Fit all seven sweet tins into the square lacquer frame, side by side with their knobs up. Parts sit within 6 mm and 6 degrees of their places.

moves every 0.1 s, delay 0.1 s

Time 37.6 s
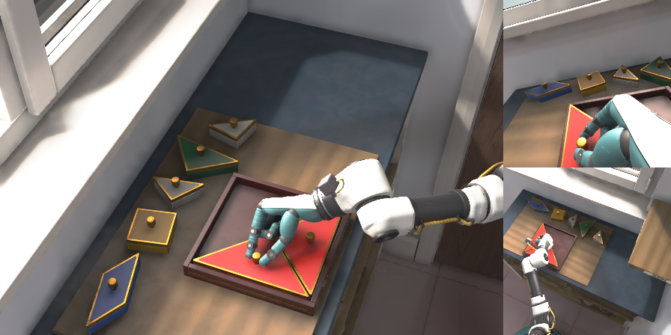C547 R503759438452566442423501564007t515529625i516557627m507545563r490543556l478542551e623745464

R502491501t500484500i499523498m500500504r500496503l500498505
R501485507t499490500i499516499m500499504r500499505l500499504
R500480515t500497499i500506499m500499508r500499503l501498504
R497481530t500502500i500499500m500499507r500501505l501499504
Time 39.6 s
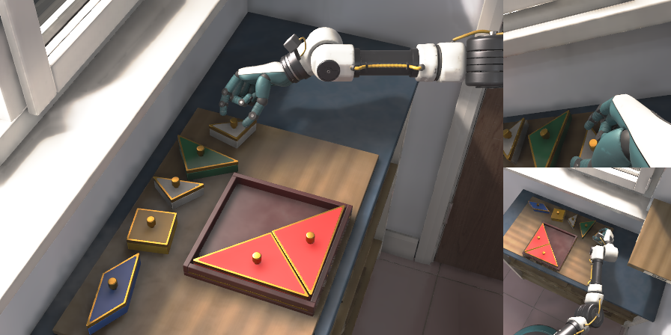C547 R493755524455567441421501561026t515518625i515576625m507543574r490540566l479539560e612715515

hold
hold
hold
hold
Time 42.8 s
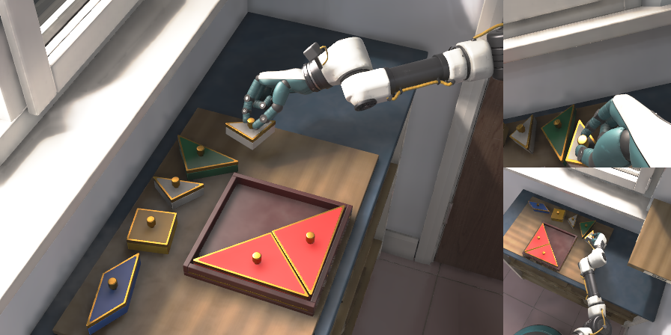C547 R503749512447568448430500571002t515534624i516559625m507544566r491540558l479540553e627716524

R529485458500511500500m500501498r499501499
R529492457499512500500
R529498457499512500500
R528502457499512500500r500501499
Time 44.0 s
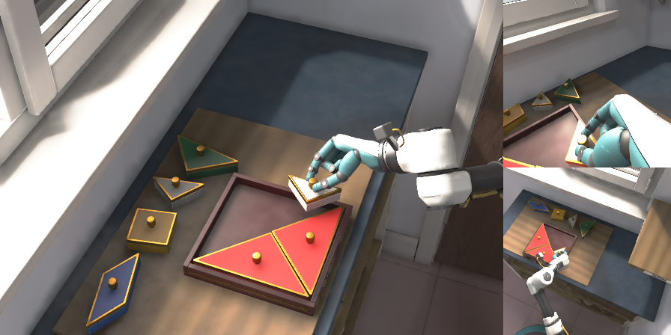C547 R530749471431567473463500593003t515534624i516559625m507545563r490542556l478541551e642749484

R501498499
hold
hold
R500499499
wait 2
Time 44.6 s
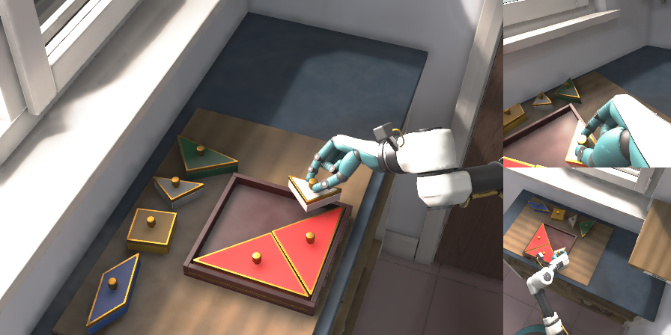C547 R529749471431567473463500593003t515534624i516559625m507545563r490542556l478541551e642749484

hold
R501499500
R500500499499502499500
R500502499498503498500
R500503499
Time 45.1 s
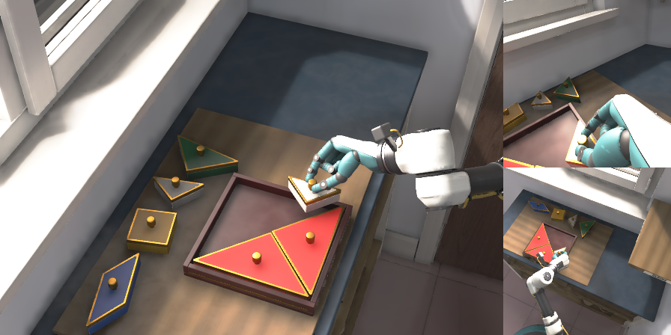C547 R529750471431567473465501594003t515534624i516559625m507545563r490542556l478541551e642749484

R501504499
R501503499
R501503499
R501503500
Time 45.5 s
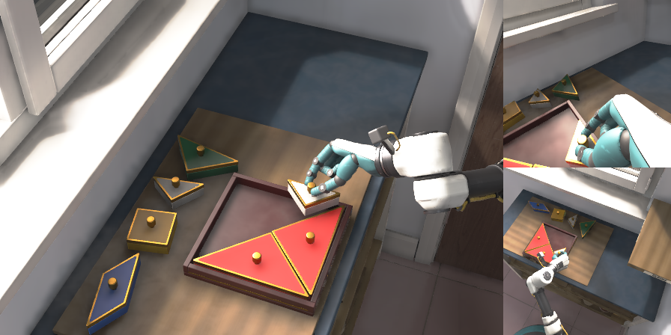C547 R529752471431568473465502594003t515534624i516559625m507545563r490542556l478541551e642750483

R501503500
R502503499
R502503499
R503503499
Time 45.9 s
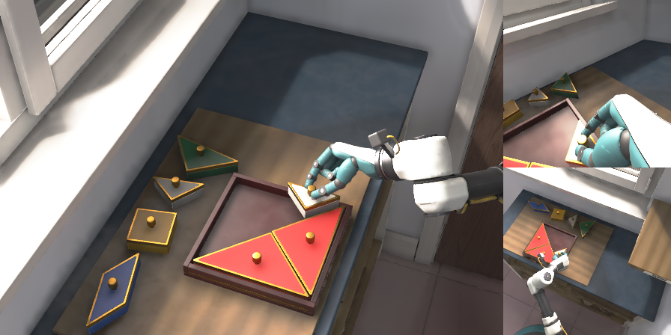C547 R529754471431568473465502594003t515534624i516559625m507545563r490542556l478541551e643750483

R503503500
R503503499
R503503499
R503504499
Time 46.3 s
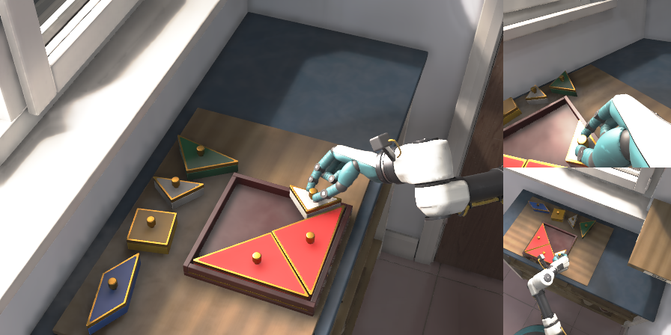C547 R530756471431568473465502594003t515534624i516559625m507545563r490542556l478541551e644750483

R503504500
R503503500
R503503500t503512497m500500499r500501500
R502503499
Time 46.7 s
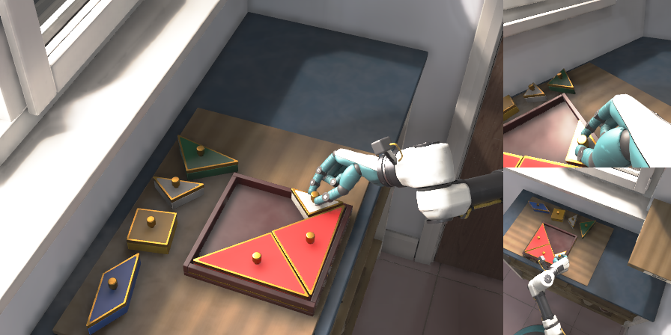C547 R531758472431568473465502594003t515534624i516559625m507545563r490542556l478541551e646750483

R501502499
hold
R501500499
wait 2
R501498499
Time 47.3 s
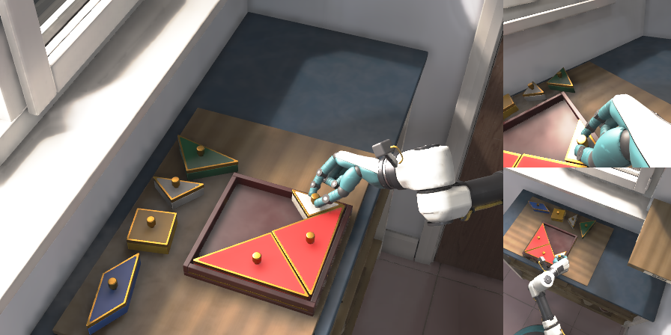C547 R531759471431568473465502594003t516534624i516559625m507545562r490543556l478541551e647751483

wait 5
R500498500t501508498i501492498
Rt500502500i500498500
Rt500499500i500502500
R501497499t501497500i500504500
R501494499t501493500i500507500m500500501r500499501l500500501
R500490499t500484499i499515500m500499505r500498503l500500503
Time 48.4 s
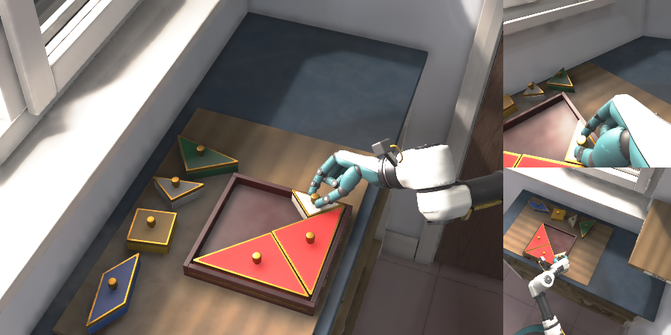C547 R531759472431568473465502594006t516532625i516561625m507545562r490543556l478541551e646750483

R500483499t499488500i499512500m500499506l500499503
R500477499m499500506r500498506l501498505
R501475499m499500506r500499505l500499503
R501475499m500500506l500500503
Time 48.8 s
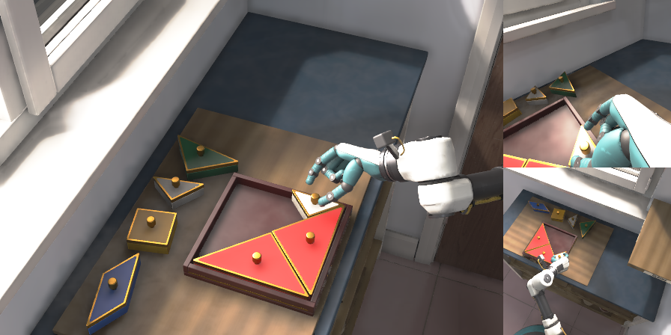C547 R531753471431568473465502594026t515518625i515575625m507544568r490541560l478540555e644750483

R501480499r500500503l500500502
R500487499m500500502
Rr500500502
R501497500l500500501
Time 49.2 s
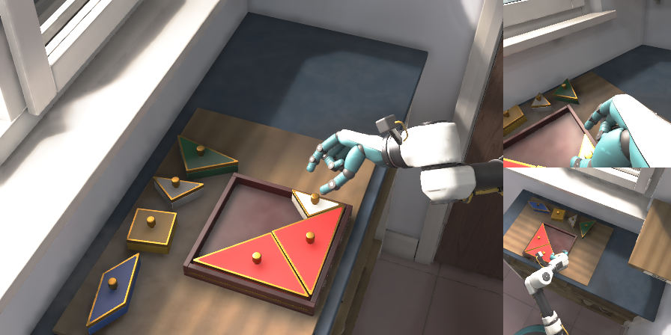C547 R531745471431568473465502594026t515518625i515575625m507544574r490540565l478540558e641749484

hold
hold
Rl501499501
B505500498
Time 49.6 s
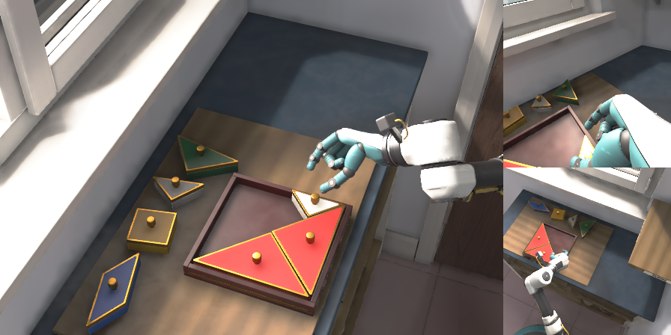C547 R531745472431568473465502594026t515518625i515575625m506544574r490540566l478540559e641749484

B513500493
B523499488
B532499484
B539498481
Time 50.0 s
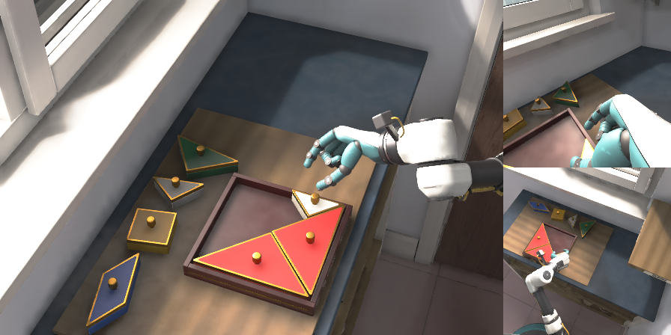C547 R529745473431567474467502594026t515518625i515575625m506544574r490540566l479539560e637749483

B544498478
B547498476
B548498475
B547498476
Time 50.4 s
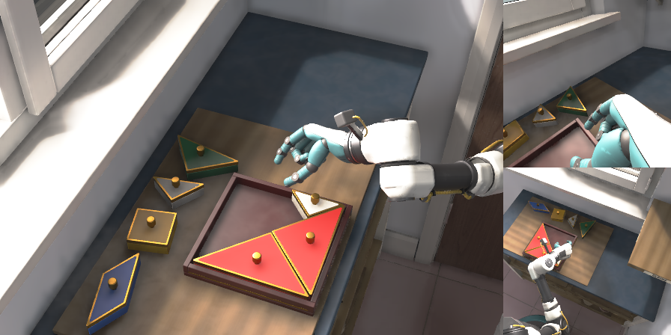C547 R514745476429568479473502596026t515518625i515575625m506544574r490540566l479539560e624749480

B544498478
R501498499 B540498480
B533498483
B525499487
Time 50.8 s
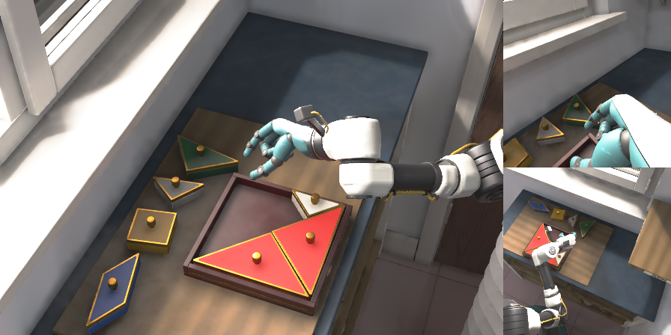C547 R500745481428568484480502598026t515518625i515575625m506544574r490540566l479539560e611749477

B515499492
hold
hold
hold
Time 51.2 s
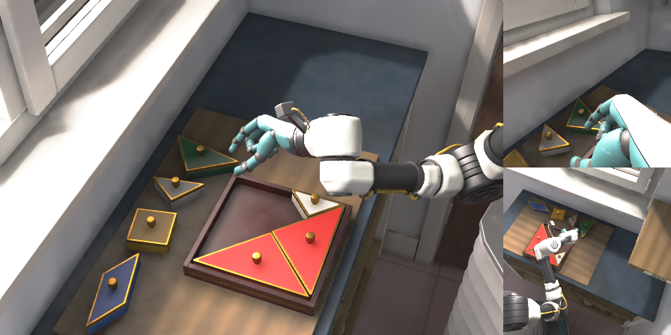C547 R494745483428568485482502598026t515518625i515575625m506544574r490540566l479539560e605749477

hold
hold
hold
hold
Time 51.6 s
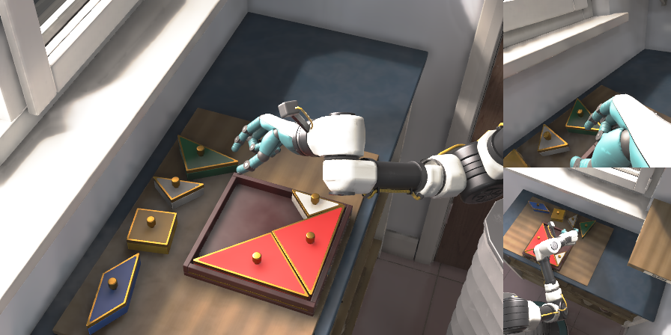C547 R495745483428568485482502598026t515518625i515575625m506544574r490540566l479539560e605749476

hold
R501498499
R497498499500502500500
R492499499500505500500
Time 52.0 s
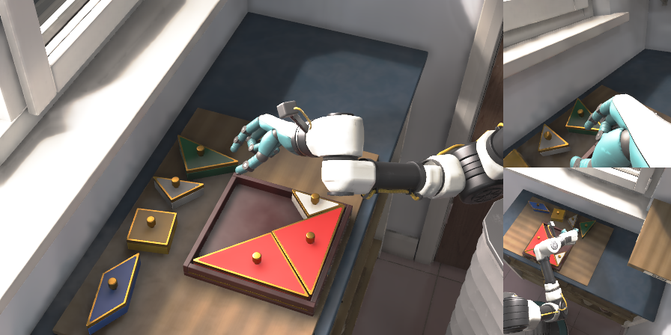C547 R495745483428568486482502598026t515518625i515575625m506544574r490540566l479539560e605749476

R483499498500510500500
R476499498501514500500
R471501497501516501500
R469504497501517501500
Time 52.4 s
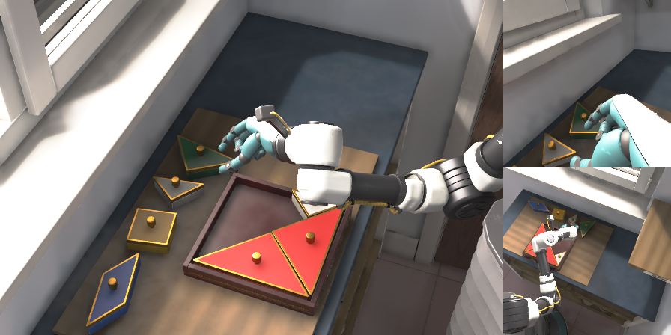C547 R487745483426568497498502600026t515518625i515575625m506544574r490540566l479539560e596749467

R469510497501518500500
R469514498501518500500
R471517498501517501500
R473517498501515501500
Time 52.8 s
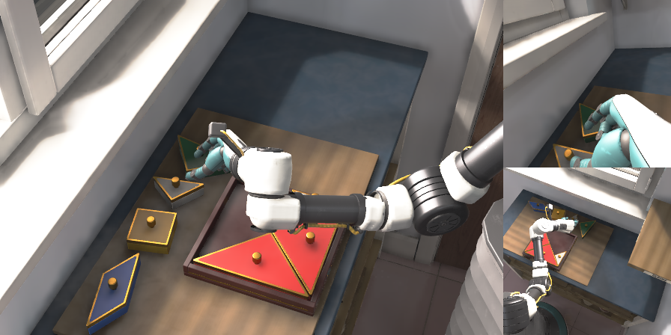C547 R473751484428567517523500597026t515518625i515575625m506544574r490540566l479539560e580744454

R481513498500511500500
R489507499500507500500
hold
R500499499500501500500
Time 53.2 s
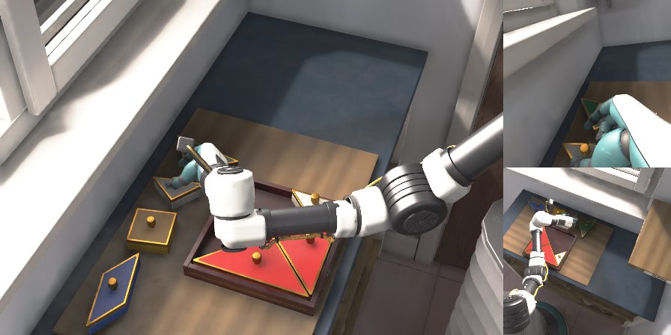C547 R466756484431567528538500593026t515518625i515575625m506544574r490540566l479539560e569736449

hold
hold
R501503500t500506500i500495500
R501507500
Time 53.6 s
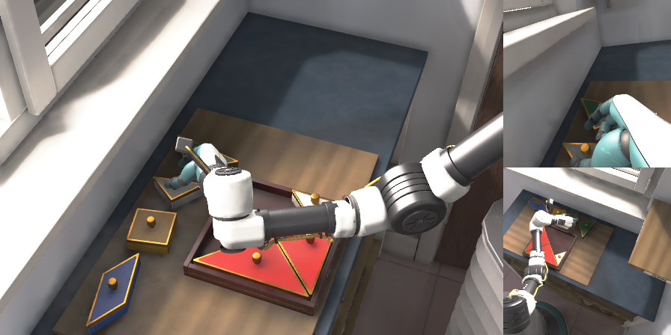C547 R466756484431567528538500593026t515518625i515575625m506544574r490540566l479539560e568735449

R502510500t500506500i500495500
R502509500t500505500i500495500
R501507499t500505500i500495500
R501504499t500505500i500495500
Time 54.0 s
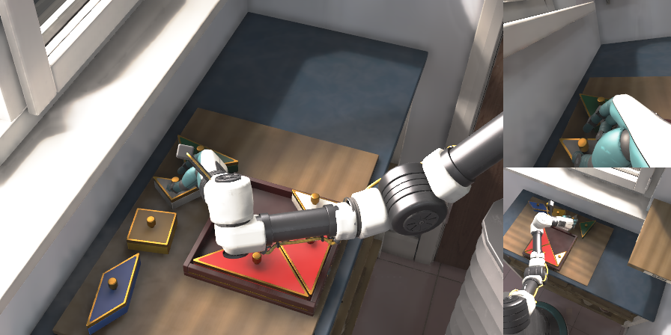C547 R466761484431567528538500593016t515525625i515569625m506544574r490540566l479539560e568736449

Rt500505500i500495500
Rt500505500i500495500
Rt499505500i500495500
Rt499505500i500495500
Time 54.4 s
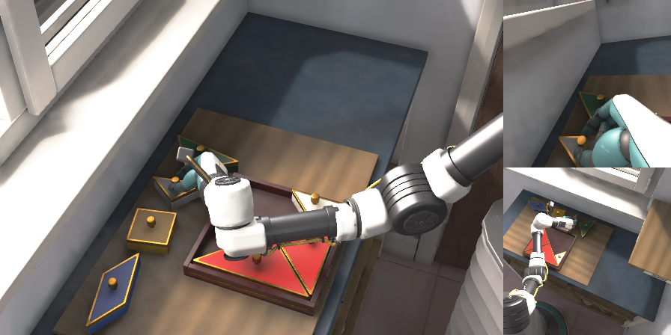C547 R466762484431567528538500593007t515531625i516563626m506544574r490540566l479539560e568736449

Rt500506500i501494500
Rt500503499i500497499
Rt501508497i501493497m500500499r500500499l500500499
Rt501512495i502488495m500500497r500500497l500500497
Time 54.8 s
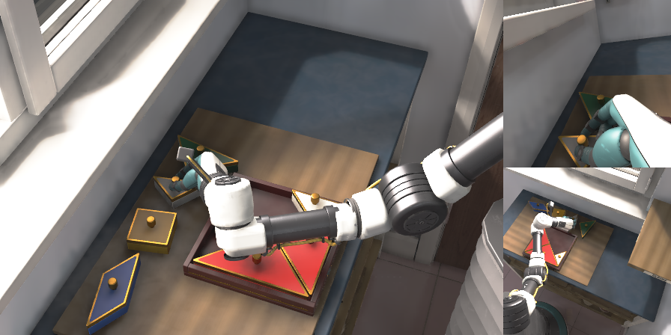C547 R466762484431567528538500593004t515533625i516561626m506544574r490540566l479539560e568736449

Rt501514495i502487495l501500497
R501497500i502488496m500500497r500500497
Rm500500497r500500497l501501497
Rm500500497
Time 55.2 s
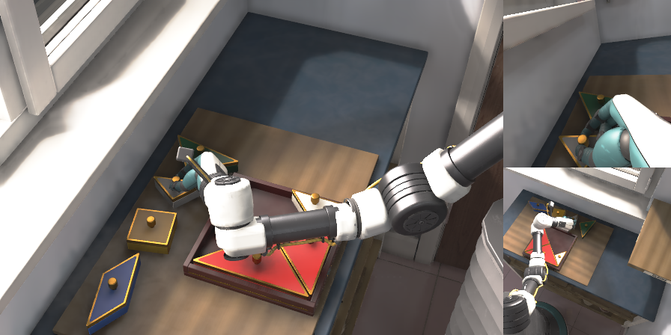C547 R466762484431567528538500593002t515535624i516560625m506544571r490540563l479539557e568736449

Rm500500497r500500497l500500498
Rt502513496m500500497r500500497l500500498
R502495499500499500500
R505490498500496500500m500500497r499501498l500501498
R509483495500492500500
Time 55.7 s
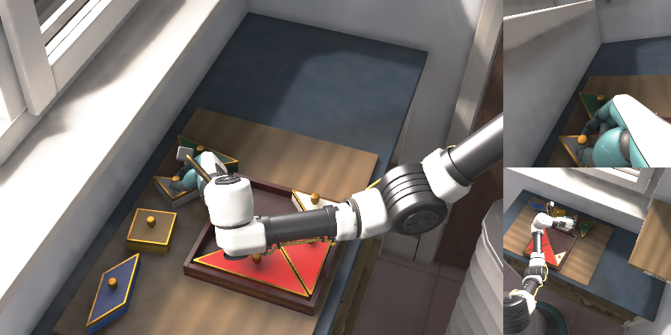C547 R466761484431567528537500593002t515535624i516560625m506544567r491540559l479540553e569736449

R514474493500487500500m500500497r499501498
R517468491500483500500m500501498r500501499l500501499
R519467490500481500500
R519471489500480501500
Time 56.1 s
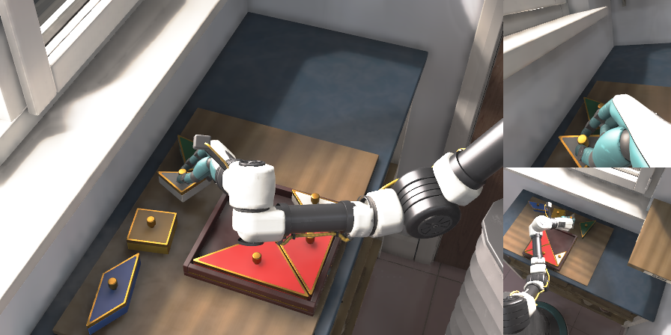C547 R470752481428567515521500598002t515535624i516560625m506544563r490541557l479541552e577742452

R519478489500480501500r500501499l500501499
R519486489500480500500
R519492489500480500500
R519497489500480500500
